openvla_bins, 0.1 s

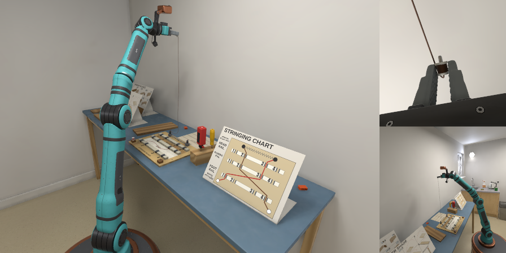R -89 -587 1309, 75 -12 65, -65 -35 68, 17. Base. Camera 662, 2 -93 -36

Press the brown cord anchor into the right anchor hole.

128 127 128 128 128 128 0 128 128 128
